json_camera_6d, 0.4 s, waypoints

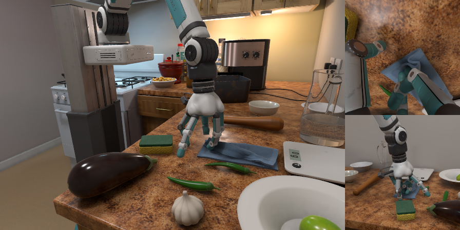R 98 82 582, 10 97 22, 91 0 -41, 40, tips 0 -60 147, -20 7 93, 7 10 147, -8 10 147, -111 -36 130. Camera 285, -3 -95 -31
{"arm": {"position": [0.098, 0.082, 0.582], "rotation": [0.399, -0.235, 0.886, 0.912, 0.001, -0.410], "gripper": 0.040, "thumb": [0.000, -0.060, 0.147], "index": [-0.020, 0.007, 0.093], "middle": [0.007, 0.010, 0.147], "ring": [-0.008, 0.010, 0.147], "little": [-0.111, -0.036, 0.130]}}

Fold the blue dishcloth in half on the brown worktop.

{"arm": {"position": [0.103, 0.064, 0.568], "rotation": [0.428, -0.226, 0.875, 0.899, 0.012, -0.437], "gripper": 0.039, "thumb": [0.000, -0.060, 0.147], "index": [-0.020, 0.007, 0.093], "middle": [0.007, 0.010, 0.147], "ring": [-0.007, 0.010, 0.147], "little": [-0.112, -0.037, 0.129]}}
